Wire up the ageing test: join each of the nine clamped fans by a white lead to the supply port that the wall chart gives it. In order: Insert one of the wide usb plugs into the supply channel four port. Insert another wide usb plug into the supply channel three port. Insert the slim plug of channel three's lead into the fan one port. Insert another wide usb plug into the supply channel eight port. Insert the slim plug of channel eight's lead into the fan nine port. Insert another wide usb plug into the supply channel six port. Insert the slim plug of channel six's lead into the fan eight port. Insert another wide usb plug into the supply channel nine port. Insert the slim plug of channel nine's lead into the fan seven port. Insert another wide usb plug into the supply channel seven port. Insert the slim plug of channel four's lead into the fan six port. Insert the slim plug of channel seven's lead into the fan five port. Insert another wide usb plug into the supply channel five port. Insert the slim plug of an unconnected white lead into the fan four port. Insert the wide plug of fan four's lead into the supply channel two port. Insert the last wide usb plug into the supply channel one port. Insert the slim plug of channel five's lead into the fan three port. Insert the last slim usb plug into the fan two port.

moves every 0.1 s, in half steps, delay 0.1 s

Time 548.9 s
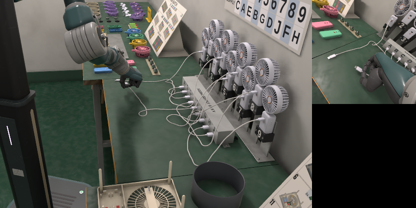C530 R475660559487597520583499556000t518538606i519551609m507545563r490543556l478542551e452576461

R534464505485536531500e567478520
R546470506484550543500t502513492i503487491e572482528
R552480504486556545500e562490531
R558482501492562542500i503488491e534500525
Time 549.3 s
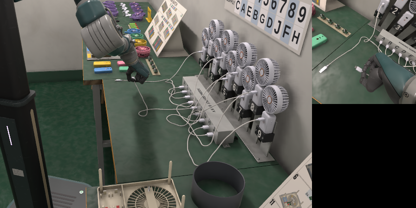C530 R483654559469593519592525529000t518538606i519551609m507545563r490543556l478542551e463572464

R562480499499568534500t501512493e509512517
R562480497506572521500t501515492i503486490e483526511
R562480497509574507500t502517490i504484488e465538511
R560480497509574493500t502519488i504482486e451548514
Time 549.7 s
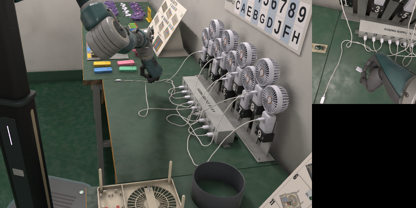C530 R496650559464585538588545483000t518538607i519552609m507545563r490543556l478542551e466574468

R556480499510572479500t503521485i505480483e442556523
R550480500507566466500t503523483i505479481
R546482502502562456500t504524482i506478480
R552482506496560451500
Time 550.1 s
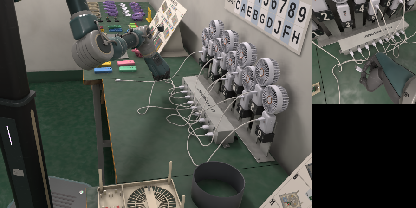C530 R508646559496585553577536447000t518538607i519552609m507545563r490543556l478542551e454586473

R561478509492558455500e479558585
R575474510493554465500e511542589
R585472511494546477500e531528589
R588470509497538488500t503523484i505479482e543516582
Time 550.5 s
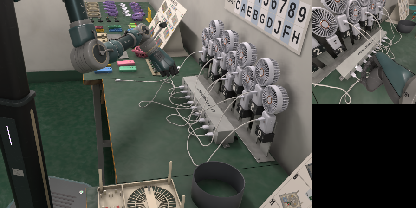C530 R526640560546580539552512415000t518538607i519552609m507545563r490543556l478542551e448598489

R586468507501532494500t503523483e550504574
R582472505500528498500t503523484m500500499e552496569
R576476504500524502500t502519487i504482485l500501499e555490567
R568490506497520514500t502514491i503485489m500501498r500501499e557484567
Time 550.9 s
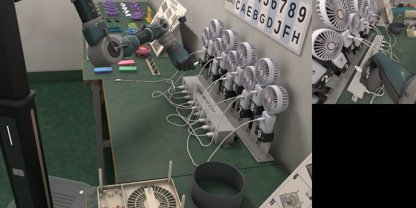C530 R545634561556579527531510405000t518539607i519552609m507545562r490543556l478542551e458599505

R558500505494514524500t502512493i503487491m500500499e559478565
R540506503494506528500t502513492i503486490e550476550
R522510502496500526500i503487490m500500501l500499500
R506506499497500516500t501512493i503488491m500500501r500499501
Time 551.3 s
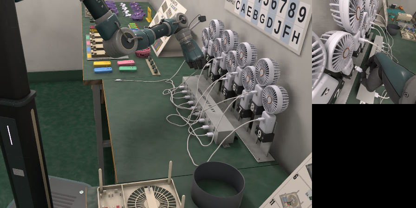C530 R556635562544588519521511403000t518538607i519552609m507545561r490544555l478543550e469595518

Rl501499501
hold
hold
hold
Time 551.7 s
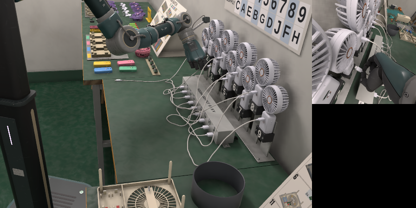C530 R557636562540590518520511403000t518538607i519552609m507545562r490543556l478542551e471594520

hold
R498500498
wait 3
R502498500500502498500t501511494i502489493
R506498502500506496500t501510494i502490493
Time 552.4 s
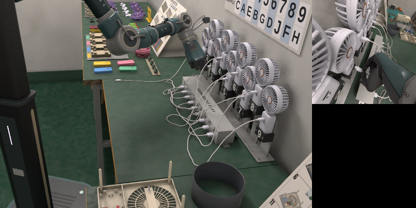C530 R557636562540590518520511403000t518538607i519552609m507545562r490543556l478542551e471594520

R506498502t501509495i502491494
R504498502
R504498500t501508495i502492494
Rt501508496i502492495
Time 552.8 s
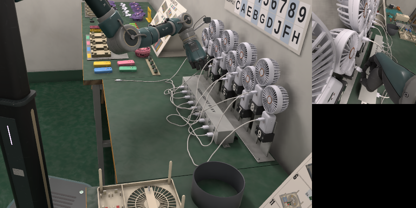C530 R558636563542589517518510402000t518538607i519552609m507545562r490543556l478542551e472593522

R502498500t501507496
R502498500
R502498500
R502496498
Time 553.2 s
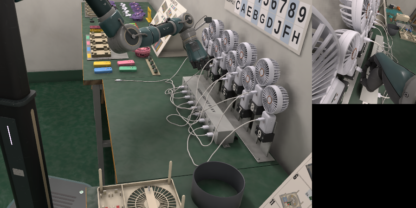C530 R559636563542589517518510402000t518538607i519552609m507545562r490543556l478542551e473593523

R502494500t501508496
R502492500t501509495i502491494
R500492500t501510494i502490493
R500488500t501511493i502489492
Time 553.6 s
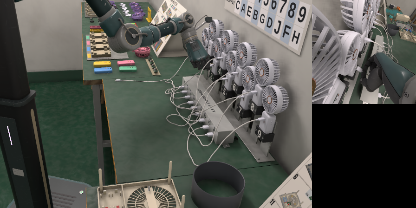C530 R560636563541589517518510402000t518538607i519552609m507545562r490543556l478542551e473593523

R500488500t502513493i503488491
R502488500t502514492i503486490
R502486500
R502486500
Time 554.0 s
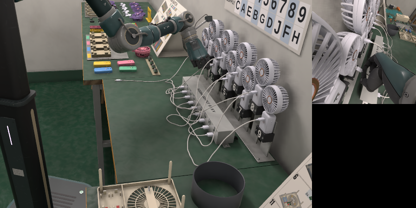C530 R560635563541589517518510402000t517538607i519552609m507545562r490543556l478542551e473593523

R504486498
R504486498
R504484498
R504484498
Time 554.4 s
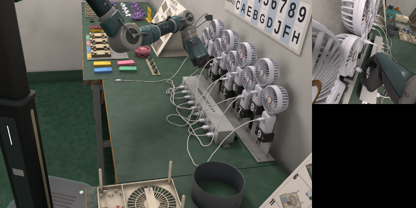C530 R559634563541590517518510402000t517539607i519552610m507545562r490543556l478542551e473593523

R502488498
R502490498
hold
hold
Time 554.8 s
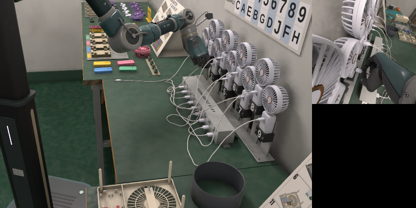C530 R560632562541589517518511402000t516538607i519552610m507545562r490543556l478542551e474592523

hold
R506494502t504520487i505481484m500500501
R510494505t505524482i506477479
R513494507
R517494507
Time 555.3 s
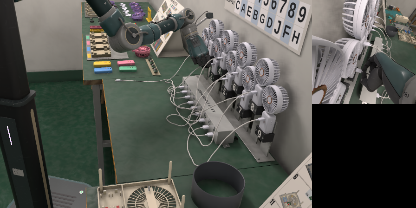C530 R560632563541590517518510402000t516539607i519552610m507545563r490543556l478542551e474592523

R519492510
R517494507
R515494507
R515496507
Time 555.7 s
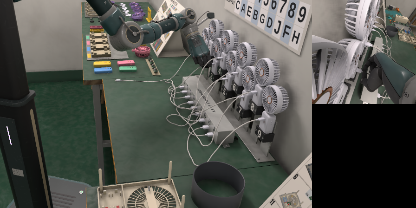C530 R561632563541590517517510402000t516539607i519553610m507545563r490543556l478542551e475591524

R515496509
hold
R515494509
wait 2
R505494506t505521484i505479481m500499501r500500501l500500501
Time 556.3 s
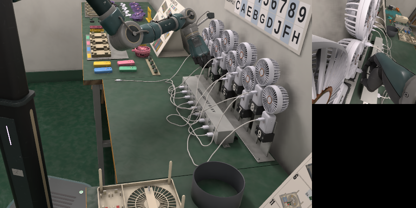C530 R561632563541590517517510402000t516539607i519553610m507545563r490543556l478542551e475591525

R498494504t503510492i502491490m500500503r500498503l501499503
R498494504t502497499i500506497m500500506r500499505l501498507
R498492504t501490502i499512499m500500508r500498505l500499504
Rt500487503i497512500
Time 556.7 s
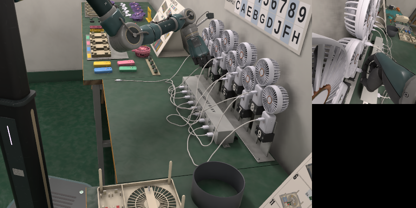C530 R561632563541590517518510402000t517539605i520555608m507545566r490542559l479540554e474592524

R496492500t500492502i498511501m499499505r500500502l500500502
R492486497t500498499i499503500r500500502
R482476496500498500500i500499500m500499502r500500502
R451478504500486502500r500500502l500500501e485510469
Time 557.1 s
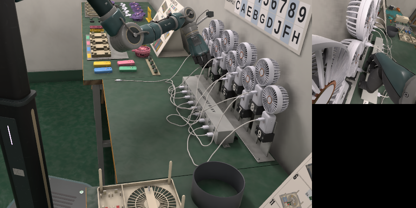C530 R560630564542589517518510402013t518528608i518568608m506544574r490541563l478540558e474592524

R419488511500474502500r500500502l500500501e468520449
R392502519498462502500e451526438
R377514526498454502500t500502500i500497500l501499501e445524435
R371520529498452504500t500502499i500497499m500500499e445518435
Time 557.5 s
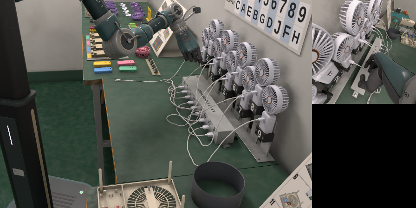C530 R545628566537590523535510407011t518529607i518566608m506543575r490541565l478540559e467596514

R371522529498450504500t501510496i502490496m500500497r500500498l501500498e449512437
R373522529501444506500t500502500i500499500m500501500r500499500l500501500e456504432
R379522528507440513500t501506498i501494498m500500499r500500499l500500499e466492427
R404520520512436525500t499497502i499503502m500500502r500500501l500500501e486478427
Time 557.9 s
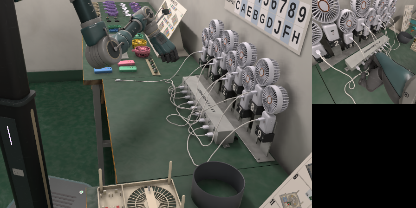C530 R517632573524591534567510426001t518535605i519559606m506544573r490540565l479539558e456599500

R433520514517434536500e508466428
R455520512515430539500e533458441
R465518513507428537500e552452458
R469516515500424526500e566452479
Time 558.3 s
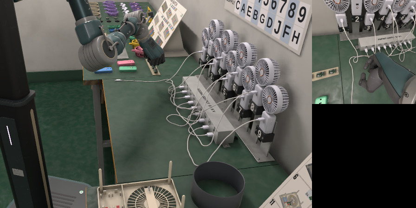C530 R499637577484588545588533467005t517533606i518561608m506544574r490540566l479539559e456593485

R466516519497420516500e571452494
R462518519495416508500
R460518519496416504500
R458518521496416498500
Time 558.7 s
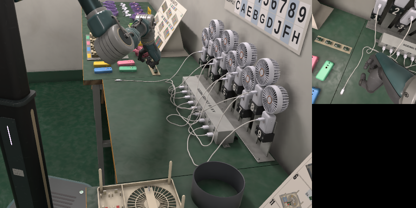C530 R490641580451584522587545519006t517532607i518562608m506544575r490540566l479539559e470583483

R456516520499416494500
R454516518503416492500
R452516516507418491500
R451518514513418487500
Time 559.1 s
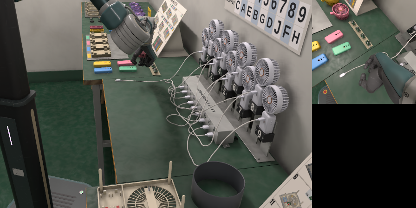C530 R481645583451586489561543566006t517532607i518562608m506544575r490540566l479539559e481577490

R451516512523418486500
R457514506537424487500
R462518501547432492500
R470540497545446496500
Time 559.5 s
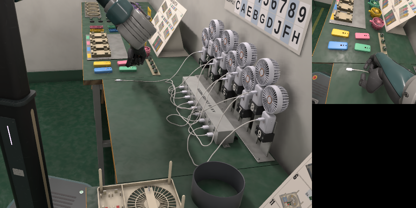C530 R472649585471593480515526595006t517532607i518562608m506544575r490540566l479539559e486574493

R480560498536462499500
R490558501522480500500
R496544502
R496524500
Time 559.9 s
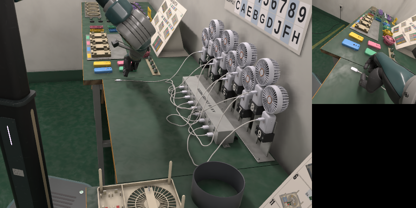C530 R468658586476597495486502599006t517532607i518562608m506544575r490540566l479539559e484575492

hold
hold
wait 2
R494500499
R490502499
